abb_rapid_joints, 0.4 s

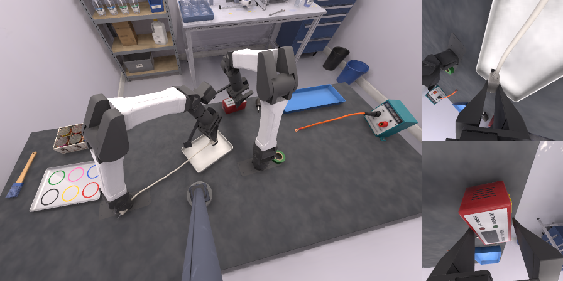R joints 4 20 96 64 113 88, 416 -304 52, 3 -40 -92, 100 9 -1, 75. L joints 60 28 84 46 63 9, 207 -117 75, -23 -50 -83, 77 44 -47, 18. Camera -97 -19 628, 47 -14 -87, -28 -96 0
T_ROB_R: MoveAbsJ [3.8,20.0,96.0,64.0,113.5,88.3], vmax, fine, tool0;
T_ROB_R: g_MoveTo 74.9;
T_ROB_L: MoveAbsJ [59.8,28.4,84.2,46.4,63.3,9.3], vmax, fine, tool0;
T_ROB_L: g_MoveTo 17.6;

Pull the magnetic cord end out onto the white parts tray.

T_ROB_R: MoveAbsJ [7.0,13.3,92.3,75.6,113.5,91.7], vmax, fine, tool0;
T_ROB_L: MoveAbsJ [58.2,31.6,87.1,41.8,62.6,5.4], vmax, fine, tool0;
T_ROB_L: g_MoveTo 16.0;
